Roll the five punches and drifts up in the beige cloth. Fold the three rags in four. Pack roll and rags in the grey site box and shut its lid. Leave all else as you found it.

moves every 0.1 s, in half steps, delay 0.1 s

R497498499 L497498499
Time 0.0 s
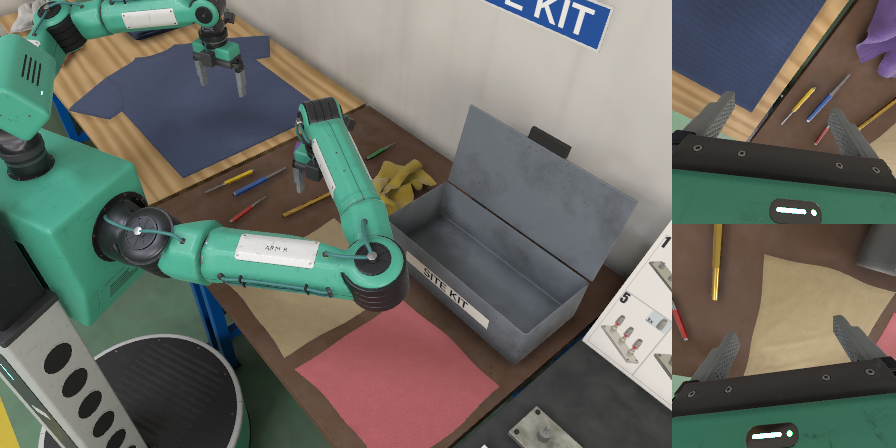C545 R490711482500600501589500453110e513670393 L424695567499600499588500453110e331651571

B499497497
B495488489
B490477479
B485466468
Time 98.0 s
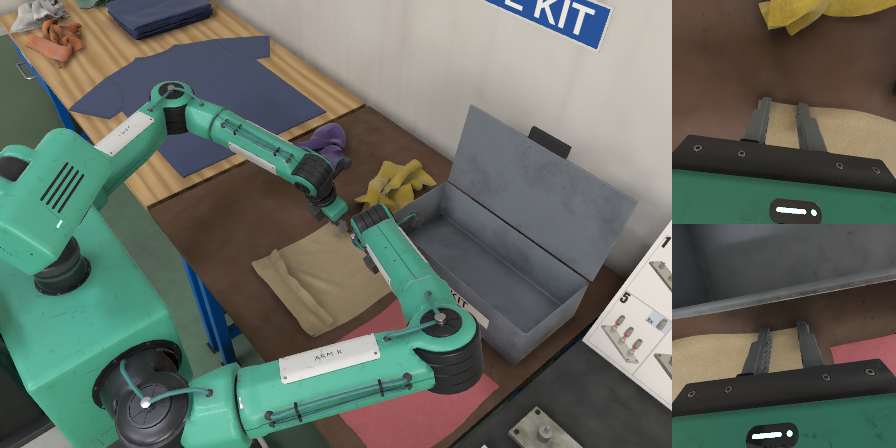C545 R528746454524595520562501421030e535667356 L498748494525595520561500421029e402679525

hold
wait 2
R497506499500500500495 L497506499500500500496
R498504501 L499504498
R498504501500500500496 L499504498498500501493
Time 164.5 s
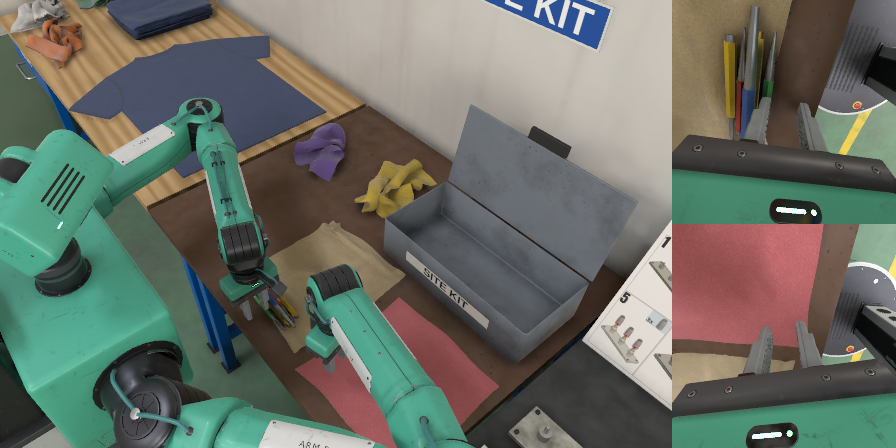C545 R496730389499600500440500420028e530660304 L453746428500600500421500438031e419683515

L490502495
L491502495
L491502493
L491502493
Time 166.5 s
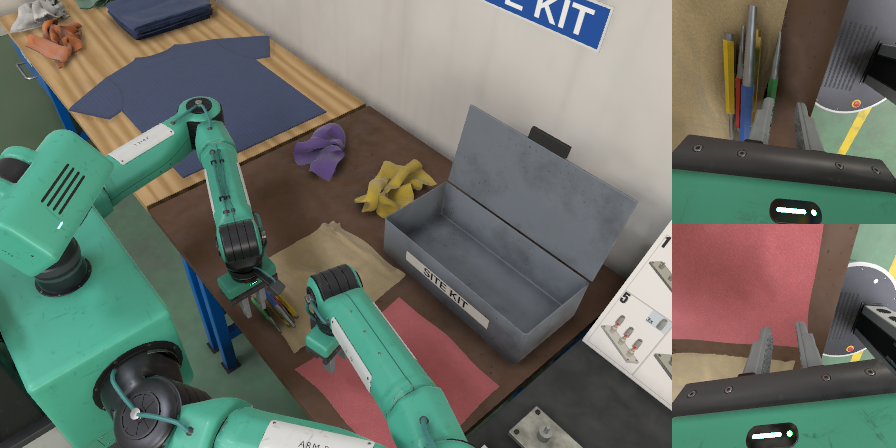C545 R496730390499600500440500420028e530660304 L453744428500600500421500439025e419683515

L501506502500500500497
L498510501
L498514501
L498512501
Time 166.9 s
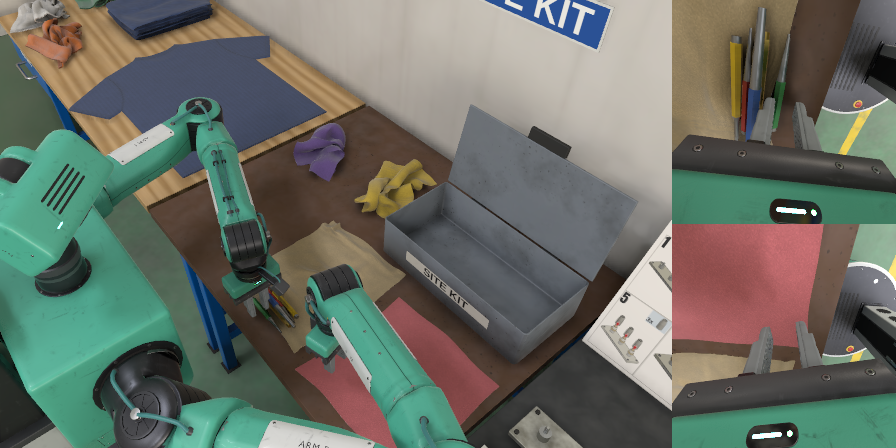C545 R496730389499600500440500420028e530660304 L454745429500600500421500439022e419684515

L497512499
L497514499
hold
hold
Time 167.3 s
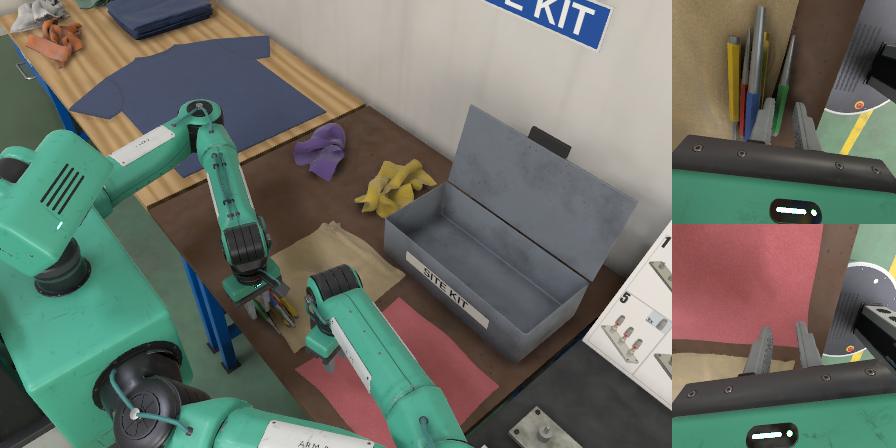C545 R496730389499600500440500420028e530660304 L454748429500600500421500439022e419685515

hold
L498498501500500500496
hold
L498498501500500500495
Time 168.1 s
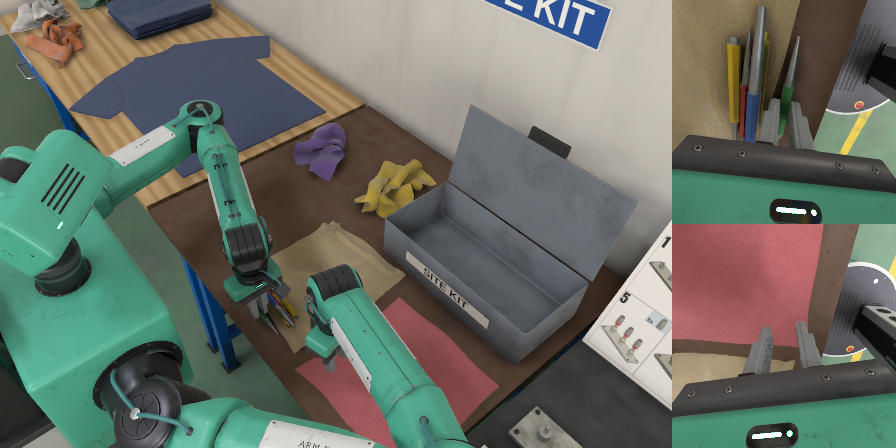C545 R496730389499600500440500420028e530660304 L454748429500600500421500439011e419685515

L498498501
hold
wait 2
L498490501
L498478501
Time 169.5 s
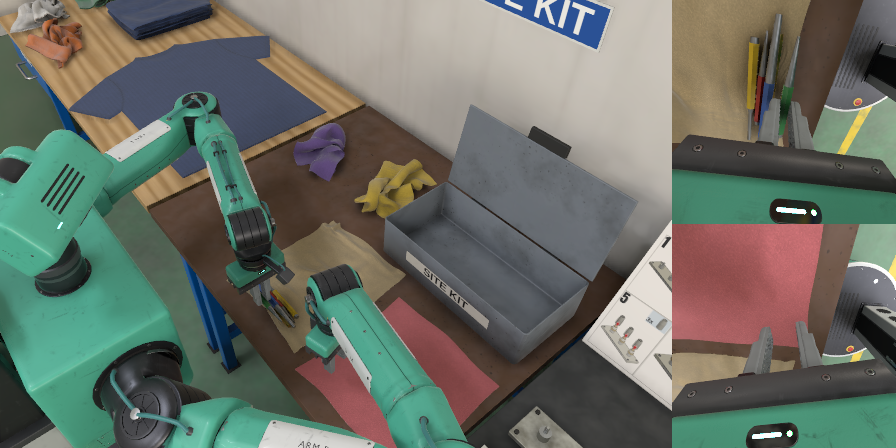C545 R496730389499600500440500420028e530660304 L457739431499600500421499439011e418680516

L535496534
L532496532e488494509
L525498525
L517500517
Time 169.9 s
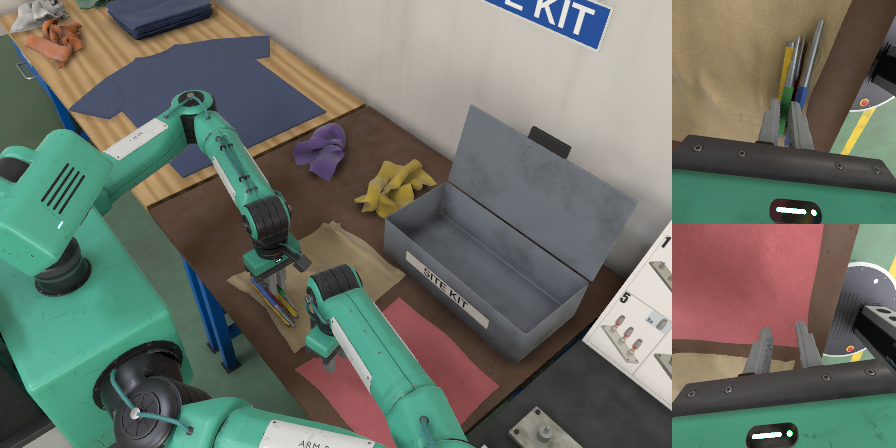C545 R496730390499600500440500420028e530659304 L466738439499600500421499439011e415679517

L509510512
L506518509
L504526505
L501530504
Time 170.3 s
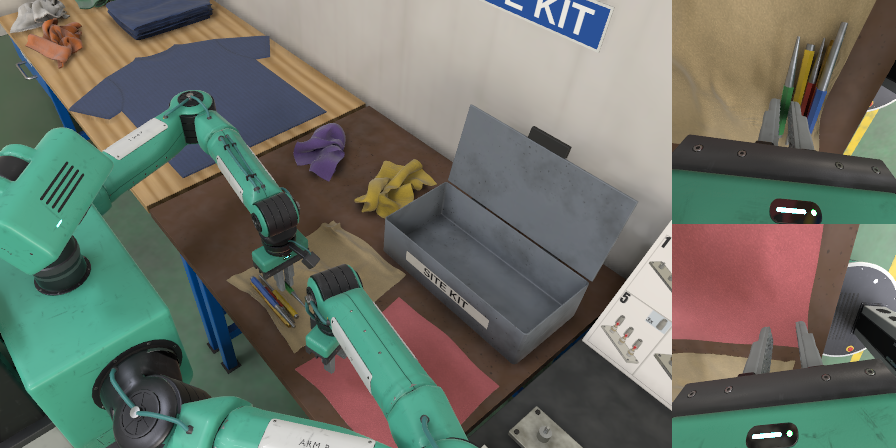C545 R496730389499600500440500420028e530659304 L468741441499600500421499439011e415681518

L499526503
L499518503
L498508501
hold
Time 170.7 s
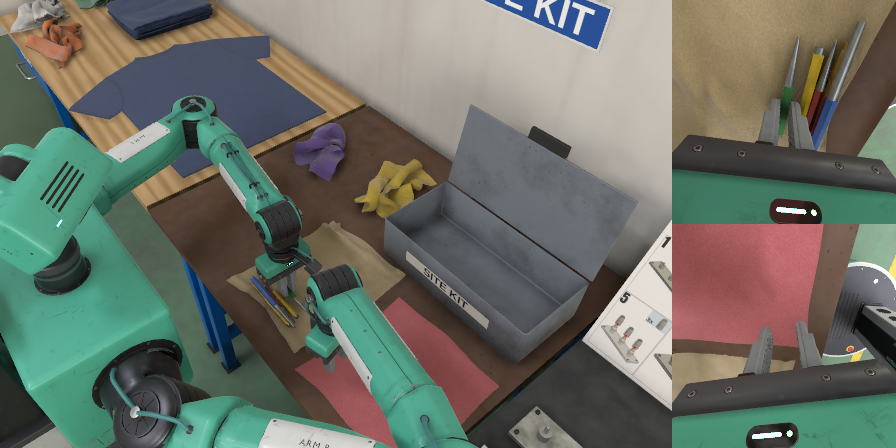C545 R496730390499600500440500420028e530659304 L469747442499600500421500439011e415684518

hold
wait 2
L498498501500500500510
hold
hold
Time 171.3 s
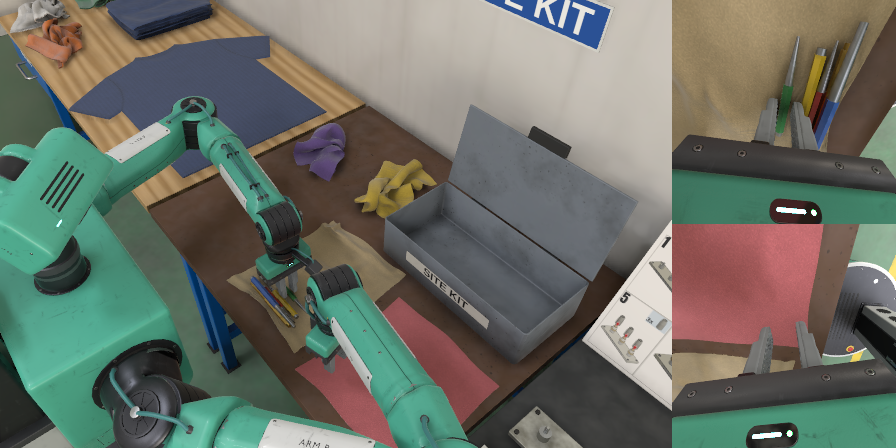C545 R496730390499600500440500420028e530659304 L469747442499600500421499439021e415684518

hold
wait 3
L497498499500500500495
hold
hold
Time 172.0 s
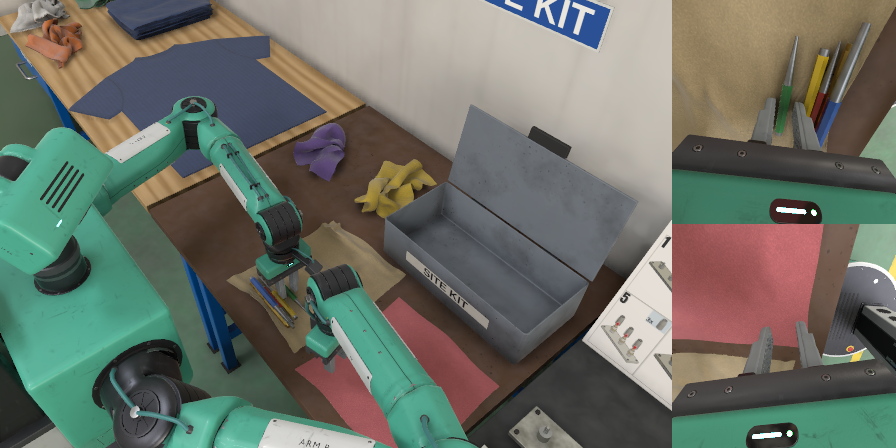C545 R496730390499600500440500420028e530659304 L469747442499600500421499439016e415684517

hold
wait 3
R486504508500504500500 L496484501
R472510517500508500500 L494468502
R463514527500510500500 L493458505
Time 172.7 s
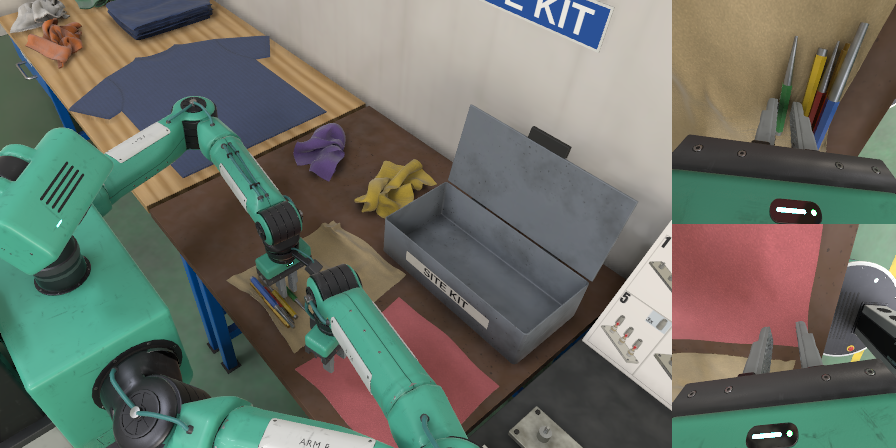C545 R495731390499600500439500421028e531659306 L469746442499600500421499439016e415684518

R457516532500512500500 L490460506
R459514531500512500500 L482474509
R464512529499512498500 L472492511500500500504
R466510528499512498500 L458502512
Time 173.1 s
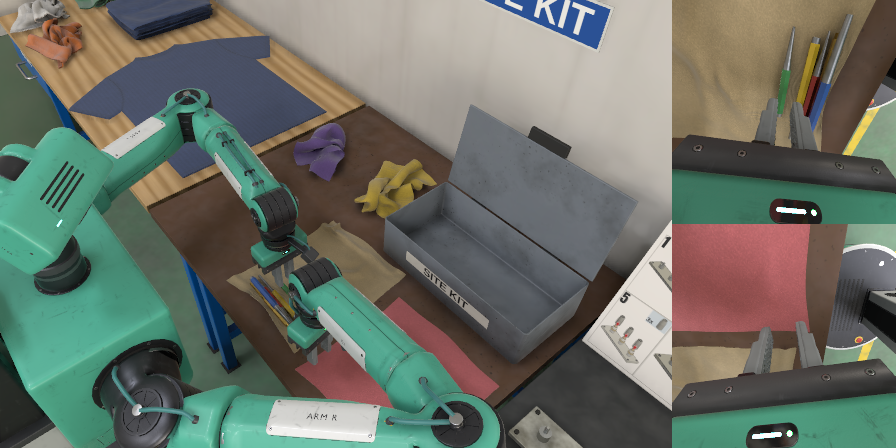C545 R487734397499600500432499426028e534658319 L467738443499600500421499439016e413680519

R465510531500512500500e503492561 L441504515499500498504e454498525
R465510531500510500500e502492559 L429504517
R468510528500510500500e499498558 L423504517500500500503
R474508525502510499500 L429506515
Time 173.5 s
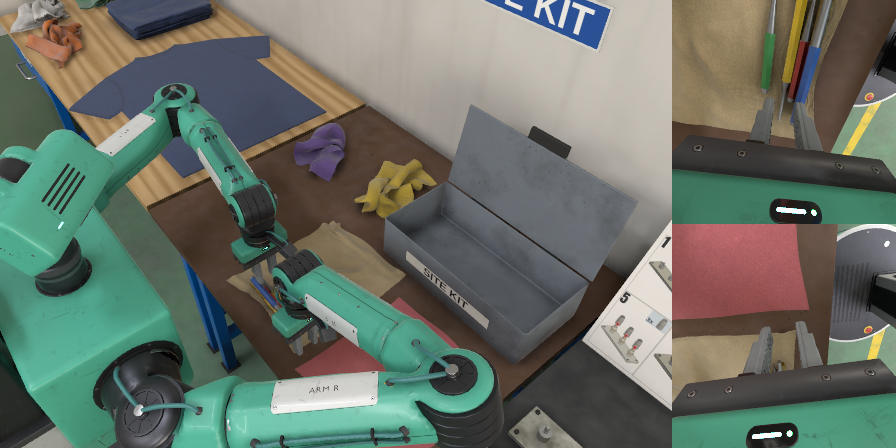C545 R479737404500600500426499433028e535656336 L453739448500600500421500439026e400679526

R476508522502510499500 L437506514
R482504516500506500500 L452504510
R488502509500504500500 L466502507
R494500502 L482500503
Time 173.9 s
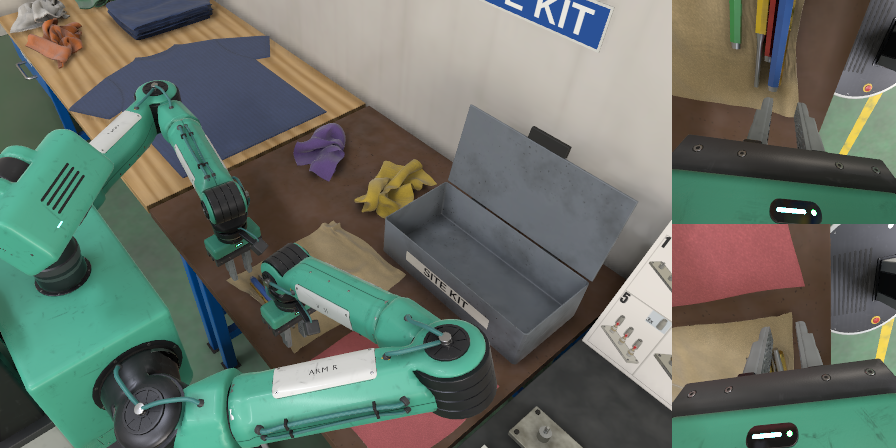C545 R475739409500600500422500438028e535656343 L442740450500600500421500439026e392680529

hold
hold
hold
hold
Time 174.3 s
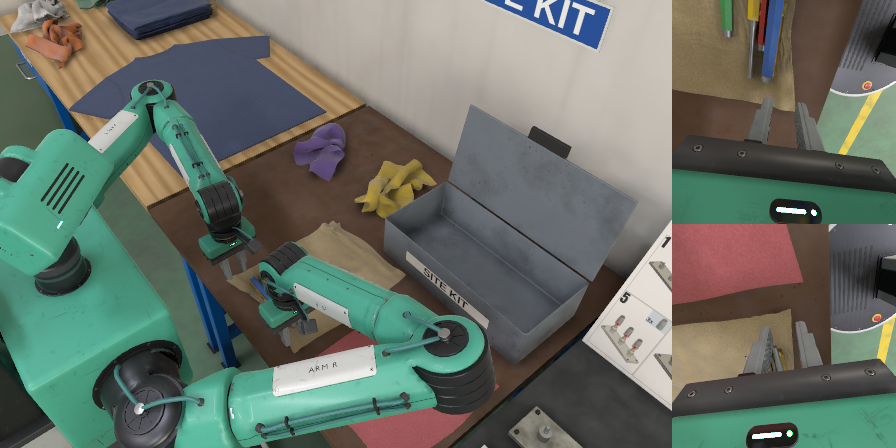C545 R475739409500600500421500439028e535656344 L440740451500600500421500439026e390681530

hold
L499498498
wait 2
R499504498 L499502498
R502508499 L499508498
R502514499 L499514498502498499500
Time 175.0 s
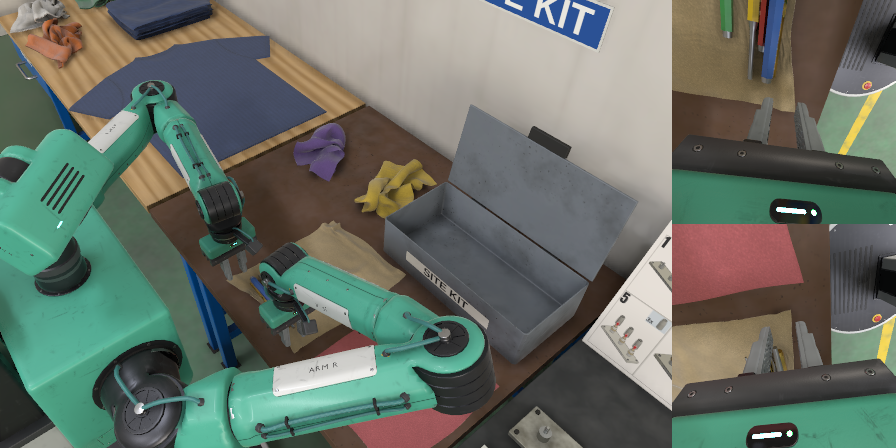C545 R475740409500600500421500438028e535657344 L440741451500600500421500439026e390681529

R503518501 L500518500
R503520501 L500520500
R503518501499500498500 L500518500
R503514501 L499512498
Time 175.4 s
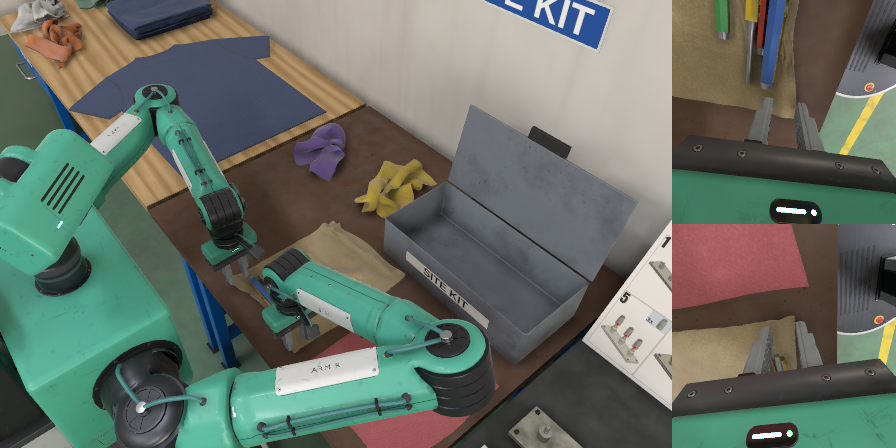C545 R476744409500600500421500439028e535659344 L440745451500600500421500438026e391683529

R502508499 L499508498
R500504500
hold
L497500499
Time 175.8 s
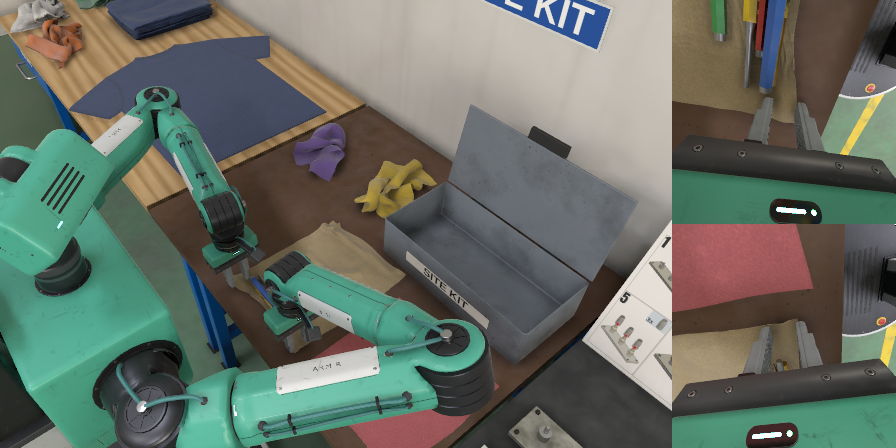C545 R476746410500600500421500439028e535661345 L440747451500600500421500438026e391685529

hold
R499498498
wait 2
R497502499 L500502500
R497504499
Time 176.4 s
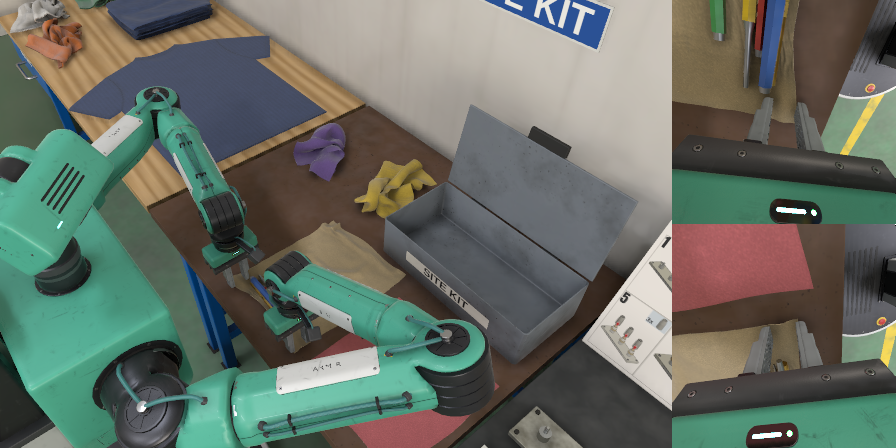C545 R476746410501600500421500439028e535661345 L440747451500600500421500438026e391685529

R499504498 L497504499
R499504498 L497504499
hold
R499504498 L499504498
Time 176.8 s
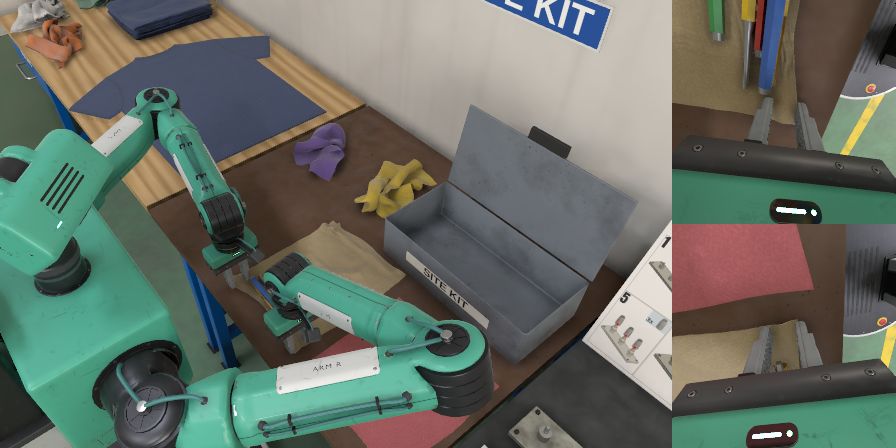C545 R476747410501600500421501438028e536661345 L440748451500600500421500438026e391685529

hold
R500504500500500500494 L500504500500500500496
hold
R500504500498500501497 L501502502500500500497
hold
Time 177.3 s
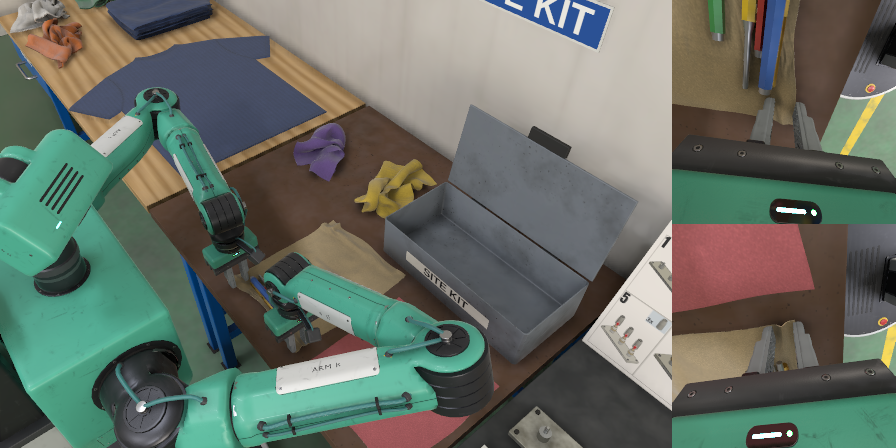C545 R477747410501600500421501438019e536661345 L440748451500600500421500438020e391685529

R500504500500500500496 L503502501499500498495
R503504501 L503504501
R503502501500500500497 L501504502502500499497
L501502502
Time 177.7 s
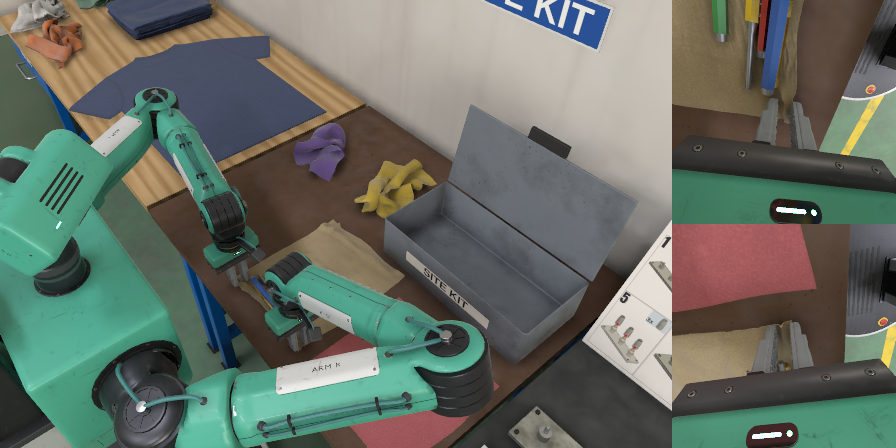C545 R477747410501600500421501438012e536661345 L441748451501600500422500438013e390685529

R503504501500500500494 L503502503500500500494
R504504505500500500494 L506502504500500500494
R503504503 L503504503
R503504501498500501495 L501504502500500500495
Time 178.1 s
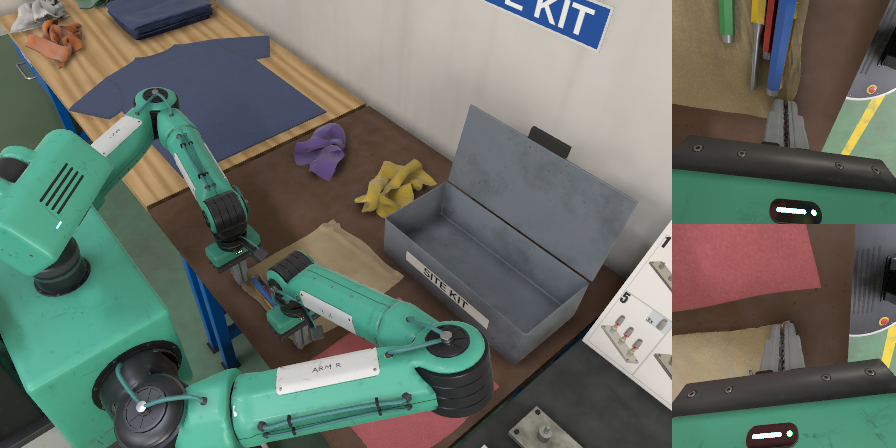C545 R478747411501600500421501438003e536662345 L442748452500600500422500438003e390685529

hold
R500504500500500500500
L500502500
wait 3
R499500498 L498500501
R501498497499500503500 L499498503499502503500
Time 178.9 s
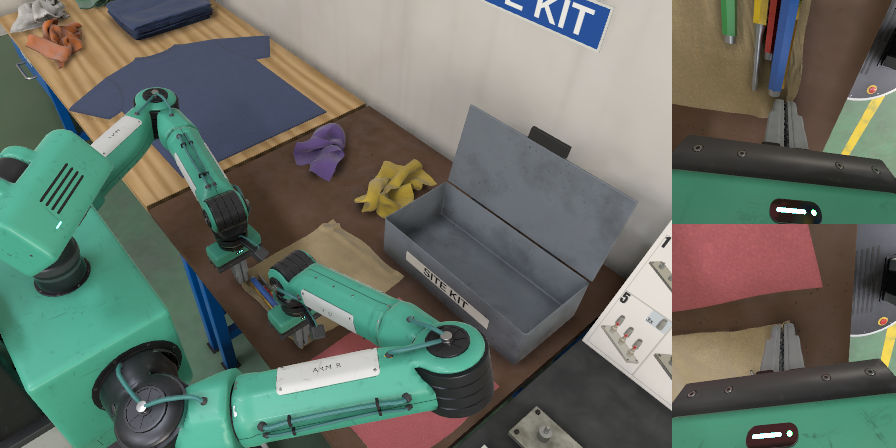C545 R478747411500600500421500438002e536662345 L442748452500600500422500438002e390685529

R502492499497500503500 L498492505498502505500
R499488498498500505500 L498488505498500505500
R499486498498500505500 L499486503497500503500
R501486497497500503500 L500486504497502503500
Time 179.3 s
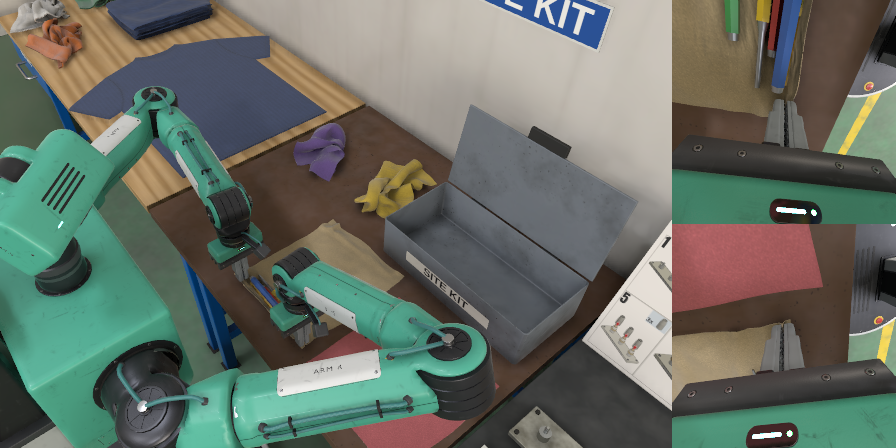C545 R478746411497600498421497438002e536662344 L442747453498600498421497438002e389685530

R502486499495500504500 L500486504496502506500
R503486501496500506500 L502486506496500506500
R503486501496500506500 L504486505496500506500
R503486501495500504500 L504486505497500508500
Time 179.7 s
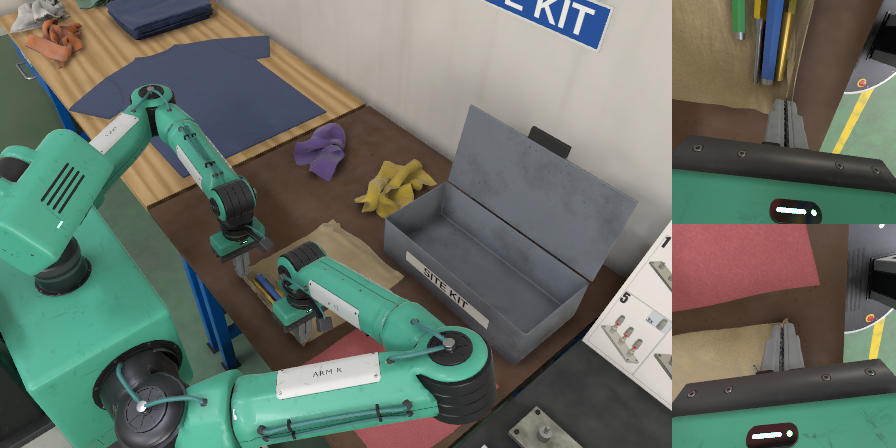C545 R479743411493600496422492438002e536661342 L443744454494600495421492439002e388684530

R503486501493500505500 L505486507497500508500
R503488501494500507500 L505488507496500506500
R503488501496500506500 L504488505495500504500
R503490501497500503500 L501490504497500503500
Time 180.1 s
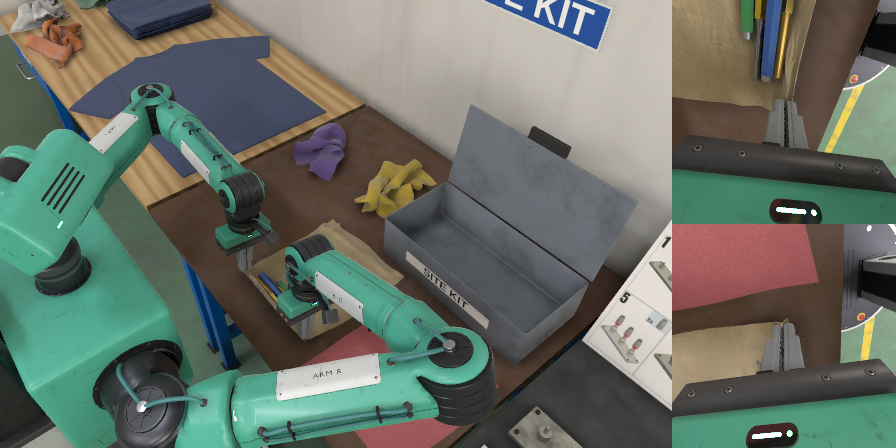C545 R480740412488599491422485439002e536661342 L444741456489599491422486439002e388683530

R502492499496500501500 L501492504500500504500
hold
hold
R499498498500500500500 L498498501500500500500
